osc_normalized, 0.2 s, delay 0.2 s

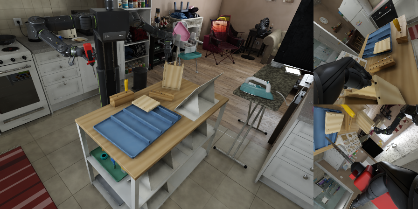R 515 -300 1236, 99 17 -1, -17 99 0, 30, tips 12 -1 106, 22 45 100, 4 38 100, -12 39 99, -24 48 90. L 368 366 1076, 4 2 -100, -85 53 -3, 0, tips 11 -33 105, 20 -43 106, 6 -45 105, -9 -35 50, -18 -34 45. Base. Camera 1570 -584 1646, -66 49 -57, 55 83 7

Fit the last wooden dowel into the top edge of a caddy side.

[-0.002, 0.000, 0.001, 0.000, 0.000, 0.000, 0.62, 0.000, 0.000, 0.000, 0.000, 0.000, 0.000, 0.000, 0.000, 0.000, 0.000, 0.000, 0.000, 0.000, 0.000, 0.000, -0.002, 0.000, 0.001, 0.000, 0.000, 0.000, 1.00, 0.000, 0.000, 0.000, 0.000, 0.000, 0.000, 0.000, 0.000, 0.000, 0.000, 0.000, 0.000, 0.000, 0.000, 0.000, 0.000, 0.000, 0.000]
